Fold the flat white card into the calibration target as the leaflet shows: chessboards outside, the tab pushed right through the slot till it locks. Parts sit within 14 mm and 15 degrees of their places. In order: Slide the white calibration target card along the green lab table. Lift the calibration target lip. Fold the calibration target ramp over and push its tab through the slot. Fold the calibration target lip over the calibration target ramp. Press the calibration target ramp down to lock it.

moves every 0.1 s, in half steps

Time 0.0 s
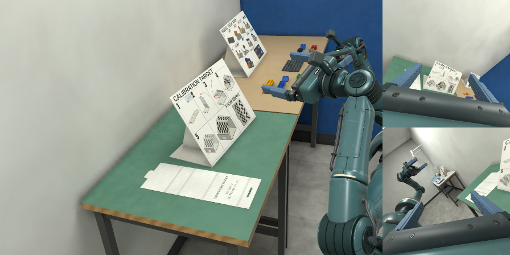C529 R598629559431509428436539567110e668690583 L543592476436506576568460561110e556639383

hold
R500494500 L500494500e500494500
R500482500e500480500 L500482500e500482500
R500464500e500464500 L500464500e502464498
R500452500e498452502 L500452500e507448493
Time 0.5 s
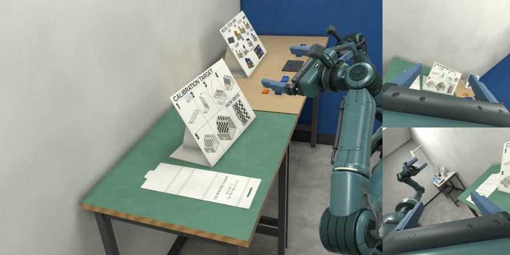C529 R598624559431509428436538566110e668686583 L543587476436507576568460561110e557635383

R500446500e498448504 L500444500e515438487
R500448500e498450504 L500448500e511442491
R500458500e500458500 L500458500e498458502
R500474500e505470494 L500474500e478484518
hold
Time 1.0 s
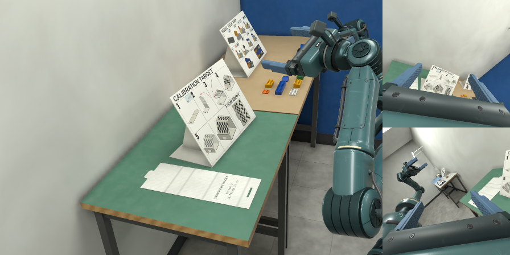C529 R598613559431509428436539566110e668675583 L543576476436507576568460561110e557623382

hold
hold
hold
hold
hold
B499503498
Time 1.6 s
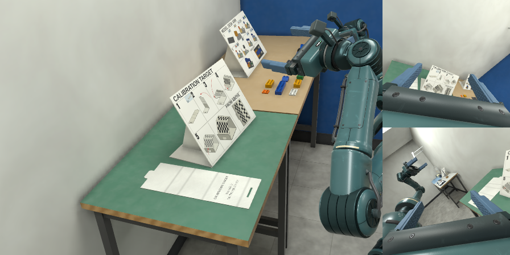C529 R598613559431509428436539566110e668674583 L543576476436507576568460561110e556623383

B498508496
B497514494
B496518492
B495522489
B494526487
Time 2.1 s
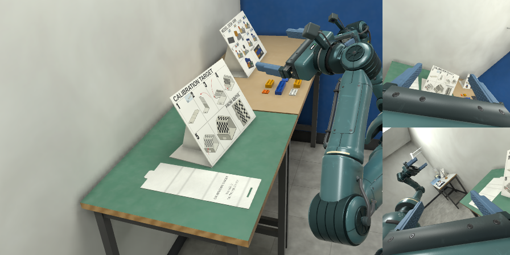C529 R596613553429509430438539568110e667674576 L539576472438507578570460559110e551623379

L500500500 B493530485
B493533484
B493535483
B492537482
B491538481
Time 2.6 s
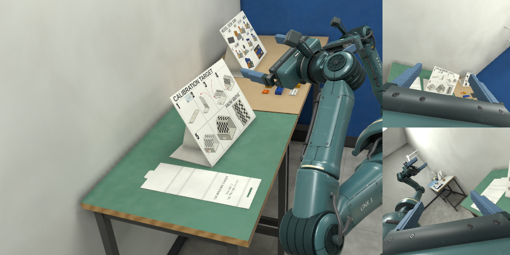C529 R592613541425509435442539572110e664674560 L530576463443507582573460555110e536623370

B491539481
B492540481
B492539481
B492538481
B492536482
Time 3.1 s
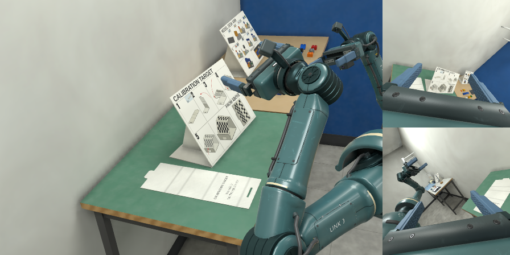C529 R586613528420509440447539576110e660674541 L519576454449507585577460549110e519623361

B493533484
B493530485
B494526487
B495523488
B496519491
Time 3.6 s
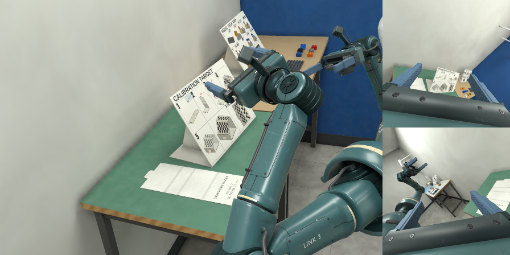C529 R582613518417509444451538578110e656674528 L511576448453506588579460545110e505623355

B496515493
B497510495
hold
hold
hold
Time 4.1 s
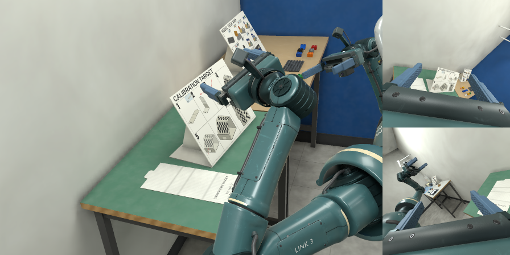C529 R581613516417509445452539579110e654674524 L509576447454507588580460545110e502623353

hold
hold
R492506501504504502460 L491506509498502498460
R481512504508510505460 L482516520497504494460
R469524507515516508460 L470530535495508489460
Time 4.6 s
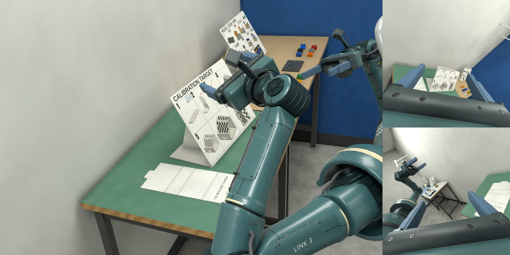C529 R578615517414509449455534582095e655675523 L507578449456509589580458544093e501624354

R459534508521522510460 L459542548493510485460
R451546511531526511460 L452556562490512481466
R451556511537528512460 L449566567490514481500
R453566507541528510460 L451576571490514481500e485528529
R457570504543526508461 L456582574488514481500e477540546
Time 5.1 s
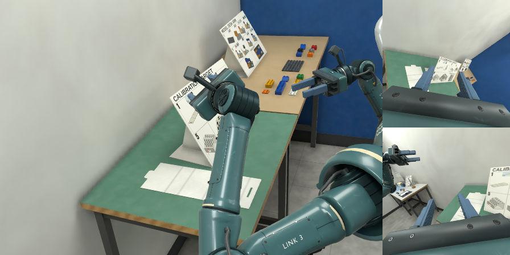C529 R566629519404512474474503597050e656683516 L494594466469523592577449538055e498630359

R466570501546522507500 L467584571487512485500
R472574497548518505500 L475588570487512487500
R475576493550514503500e523534452 L479592566489510487500
R477578490550512503500 L486596563489510487500
R481578484550510503500 L492600560487510489500
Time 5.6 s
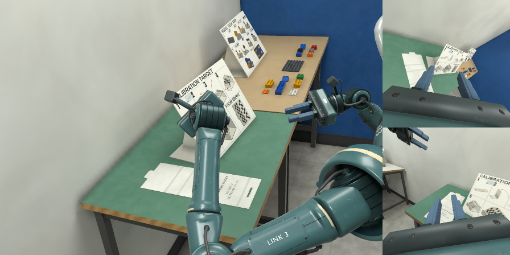C529 R558648518401514494489460591025e662693504 L488618484483536592574443536055e494642372

R486578482550508501500 L498600558487512491500
R486578479550506501500 L504602557487512491500
R488578475550502501500 L509606553487512493500
R491578471548500503500 L515606550487512493500
R493576471548498503500 L522606546488512495500
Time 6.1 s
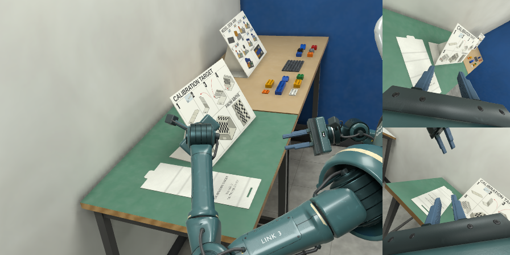C529 R555668511401512503493424565025e672697493 L490645498496548588573442535055e494653383

R495576467548498503500 L526606541488510495500
R495574465546496505500 L530606537488510497500
R498574462546494505500 L537606536486512497500
R498572460544494504500 L541606532486514497500
R500570458542492506500 L544604526488514499500
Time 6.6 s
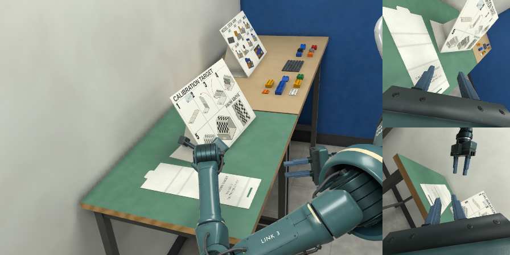C529 R554687502400507504495404529025e681696490 L499673508507558581575443533055e498664391

R500568456541492508500 L546604523488514499500
R502562460537492508500 L544592518490512499500
R504552464529492507500 L541578514490510499500
R502536476522494504500 L529554509494508501500
R502526484514496503500 L521538506496506502500
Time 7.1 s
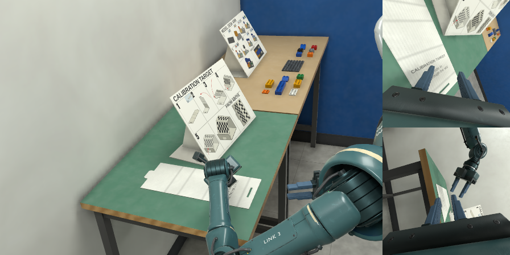C529 R555701494400500499500400501025e684694493 L509693512515564576578446530055e503671396

R501512492 L510518501
R502504496502498500500
L500500500
hold
L500502502
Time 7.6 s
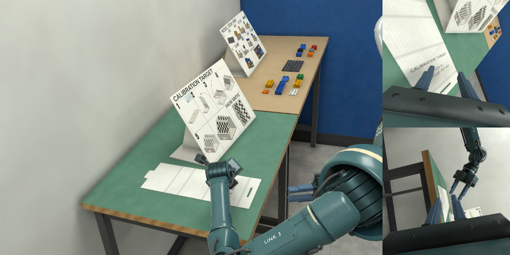C529 R555702493400500498500400500025e684693494 L509694512515564575578446530055e503672397

L501508510
L502516520
L503528532
L504536539
L505534531500498500500
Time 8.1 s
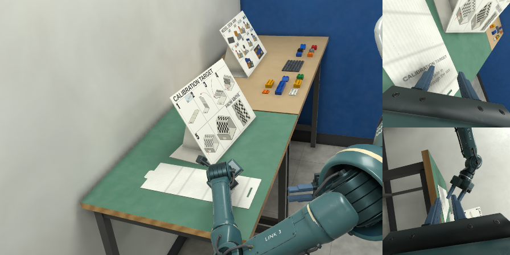C529 R555702493400500498500400500025e684693494 L510701519515564575578446530055e505675403

L503526514
L504518502
L511510493
L530506477
L546506462
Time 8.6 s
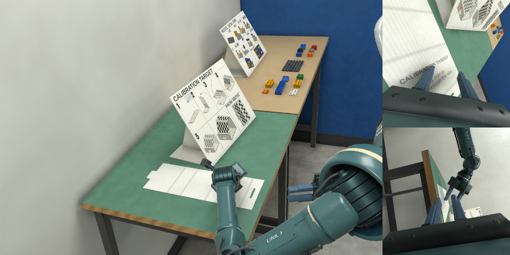C529 R555702493400500498500400500025e684693495 L514703518514564576578446531054e507677402

L557506455
L561506454
L550506463
L533504473
L514494481
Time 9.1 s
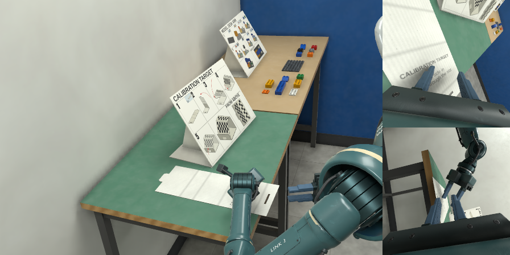C529 R555702493400500498500400500025e684693495 L525703509514564576579446531055e509679394

L502482482
L492462479e479476484
L490450477
L490454479
L493468485
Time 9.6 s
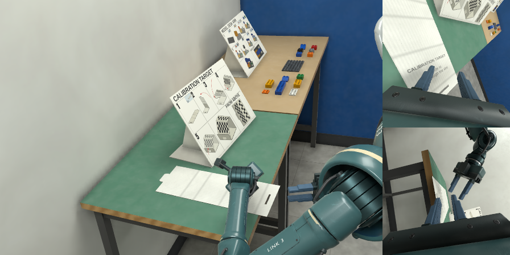C529 R555702493400500498500400500025e684693495 L523694504514564575578446531055e505674390

L497484492
hold
hold
hold
R492508503500502500500 L492492497501490486487
R483518506500504500500 L483484492501476468500
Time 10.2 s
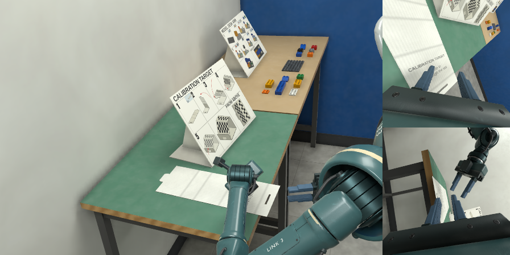C529 R554702493400500498500400500025e684694494 L523692503515563576576444533054e504673388

R473530511500504500500e470508501 L471476485503462450500
R467536513500504500500e463506506 L464470482504454438500
R466532515500506500500e461508504 L455470484503450430500
R468524515e466508503 L451474485503452428500
R473514513e471504505 L445478486504452424500
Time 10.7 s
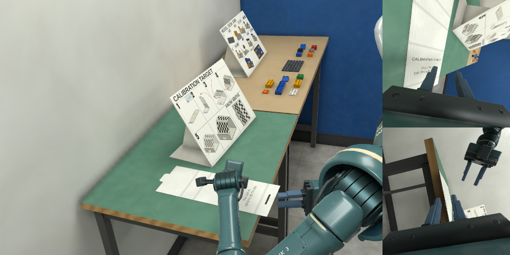C529 R547710496400500502500400500025e675696495 L513685499515553584518415550042e507674380

R479504512500500500476e477502506 L441480490504456424500
R487502507e488500503 L439484492504458424500
Re494500501 L436486494504460422500
L436490496504464422500
L434492499504466420500
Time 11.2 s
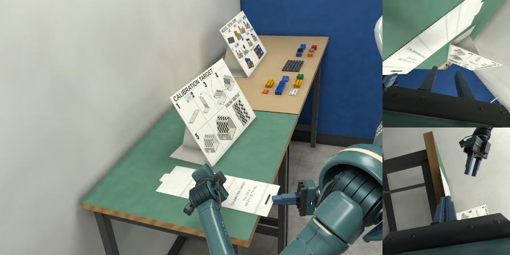C529 R543711498400500502500400500001e672696496 L497680496515538591442429540042e510677376

L434496501504468420500
R500498500 L435496504504470418500
R500494500 L435498508504472418500
R500490500 L437500510504476418500
R498486500502500504500 L439502510504478416500
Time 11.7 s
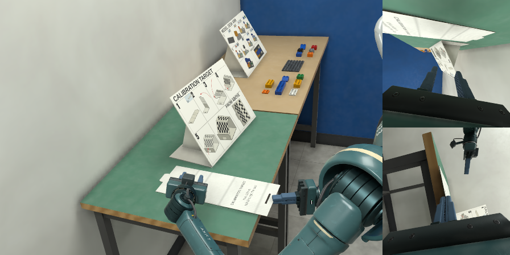C529 R543709498400500502500400500001e672696495 L480679498515523596402490517042e512681382

R498484502505500509500 L442502512504480416500
R496482502509500515500 L446502517505484414500e501508546
R496482502508500517500e488494519 L450504519506486416500
R494482501508500519500 L456506522505490414500
R496482504510500521500 L459506524505492414500
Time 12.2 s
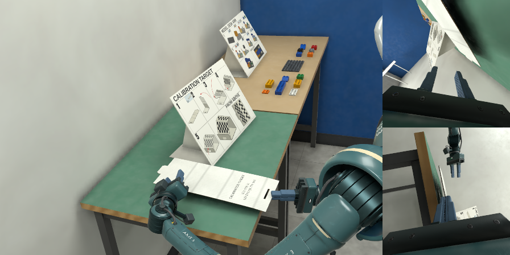C529 R542705498401488502512401494001e670695499 L466680502514507599422562507042e512682394

R496482502510500521500 L465504527505494412500
R496482502510500519500 L473506527506496416500
R496486500508500517500e480492516 L482502524505498432500
R496490502507500513500 L488504519503500450500
R498496502503500506500 L495502512501500474500
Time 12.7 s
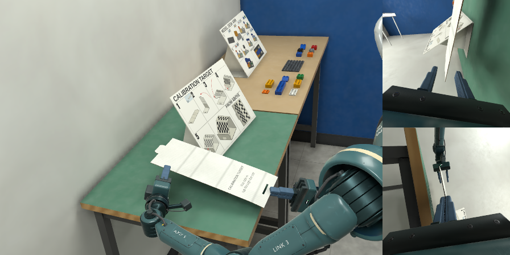C529 R541701499404472501528405486001e665694502 L459681508512493599476597510042e510680405

hold
hold
hold
L501498512
L503496526500500500480
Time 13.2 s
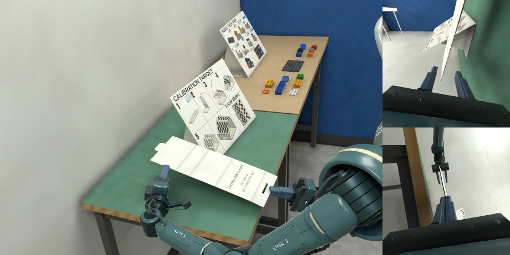C529 R541701499404471500529405486001e665694502 L459681509512493599480598510042e510680406

L506494543502500500500
L509494553502500502500
L508492557
L507492553500500502478
L504494537
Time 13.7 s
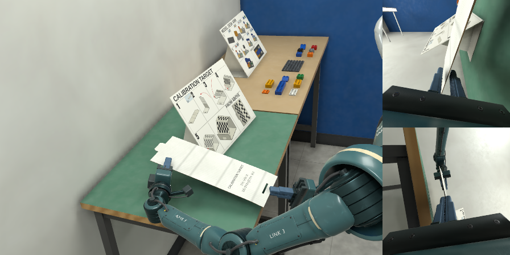C529 R541701499404471501529405486001e665694502 L461679522512492599479597511013e510676418

L502498516
L500500504
L500500502
hold
hold
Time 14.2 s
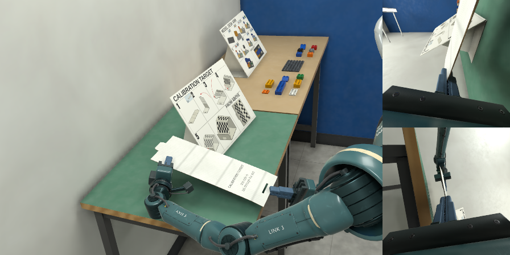C529 R541701499404471501529405486001e665694502 L462678524513491599479597511001e510675420

R502502498500498496500 L502496498503498508500
R502506498501498494500 L504490496506498517500
R502512498497498490500 L513482493513498527500
R504516498496498483500 L519476492518500538500
R504516498494498481500 L529476487522500546500e521526494
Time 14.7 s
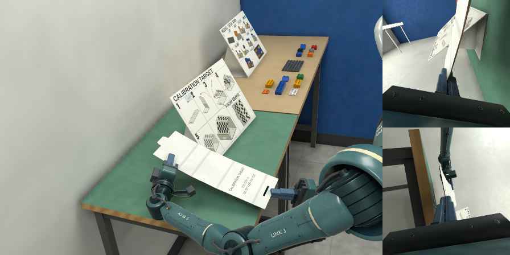C529 R542704499402479501520403490001e667693502 L464674522515483598458588521001e512677419

R504516498492498481500 L536476483523498551500
R504516498492498481500 L544480480523500551500
R502516500492498481500 L549484477523500549500
R500516500494500481500 L555488475523500549500
R500514500494500483500 L559492474525500551500
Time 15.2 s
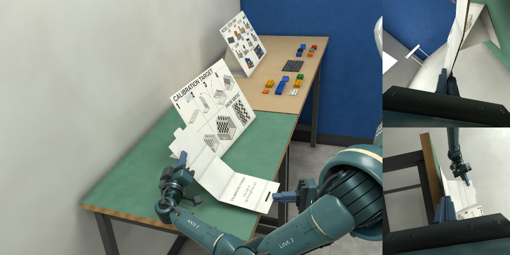C529 R544709498400496501504400498001e671694500 L476669516524471593425555536001e518685415

R500512500493500485500 L561490472525500551500
R500508500495498487500 L559486470523500551500
R500504500497498492500 L559480470523500551500
L561478470523500551500e526520484
R500500502500500496500 L565482470523500551500
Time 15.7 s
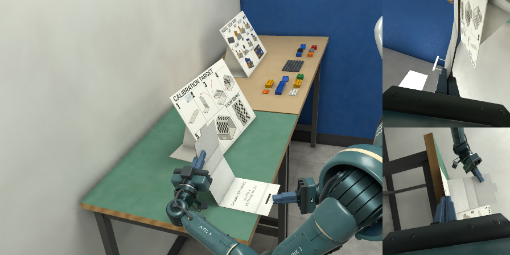C529 R544710498400504500496400502001e672695498 L492665508537466586410508542001e525691410

R500500502500498496500 L563488470523502549500
L559496472523502551500
R500500500500500496500 L551502475523500551500
R500500500498500496500 L542506480523500551500
R500498500 L532510483523502551500
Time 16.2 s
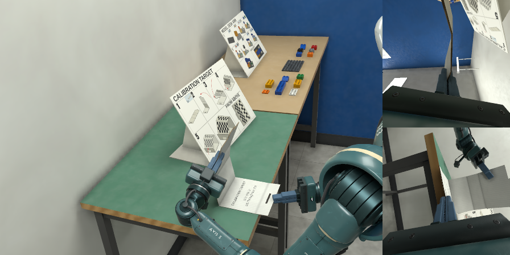C529 R544710498400507500493400503001e673695497 L505664502552468580417459538001e529694406

R500500502498498498500 L523512488523502551500
R500500502498498496500 L521512490523500553500e497498508
R500498500 L521514490521500550500
R500498500498500496500 L519516490521500550500
L517518492523502553500
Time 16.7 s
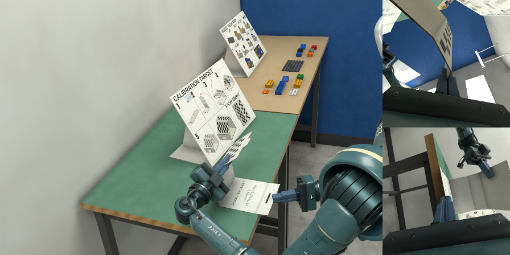C529 R544709498401510499490401504001e673695497 L511668499563479575445420524001e529694406

R502500502498498496500 L515518493523500553500
L513520493521500550500
R500498500498498496500 L511520493521500550500
R498496500497500492500 L511524493521502552500
R496494502495500487500 L509526493521502552500e496498498
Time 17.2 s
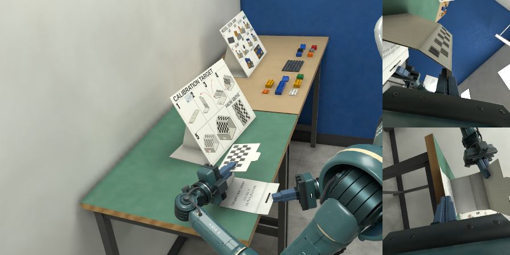C529 R544709499401515498485401506001e673696496 L514673498568494573486401505001e527693405

R496490504492498481500 L509528495521502552500e500500496
R493486505488498475500 L509532495521502552500e501502492
R491486507487500471500 L504534496519502550500
R489486507487500469500 L500536496519502548500
R487484511486500462500 L496532500516502542500
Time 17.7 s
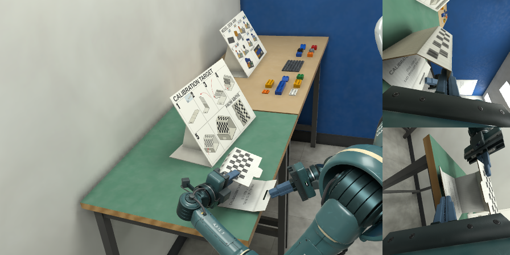C529 R542706499407537493462409516001e666699491 L515682498566510574530406486001e528694403

R485484511484500458500 L492528501511502533500
R481482512480500454500 L488520503508502523500
R479484514479500450500 L486516503504502517500
R476486516479500448500 L484512502503500512500
R476486516479500446500 L484512502501500510500
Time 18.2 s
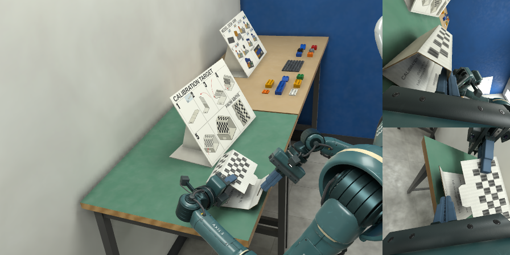C529 R536701502430570482429436530001e645693500 L512686499563516576547414480001e527694403

R474488516481500446500e392440535 L482512502501502510500
R474488516481502446500 L483510504501502512500
R478490516483502452500 L484510502501502510500
R482492514486500458500 L486510503501500508500
R487496511491500469500 L490506501499500506500
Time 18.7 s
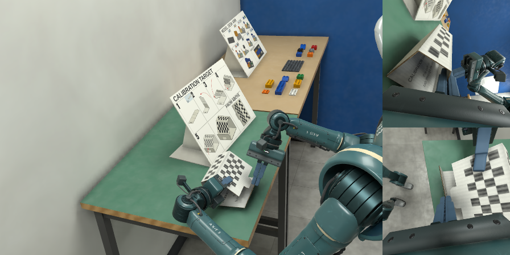C529 R530698504463587468410476537001e621677507 L509688500561518577554419477001e526693404

R493498507496500481500 L492504499
R497500506501502492500
hold
hold
L504502498
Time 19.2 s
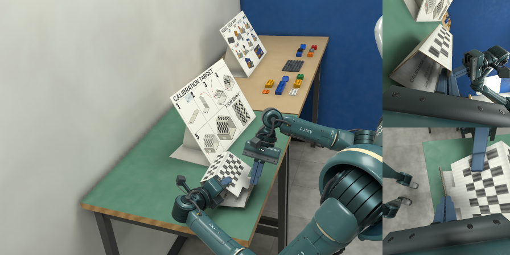C529 R530698504467588466409481537001e617674507 L508689501561519577554419477001e526692404

L510506497
L512508497
L508508497
L506508497
L507508495
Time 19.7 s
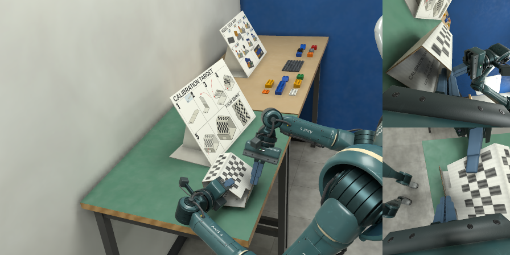C529 R530698505467588467409481537001e617674508 L511690500561519577554419477001e527694403

L506506497
hold
hold
L498500500
L494498501
L492498501
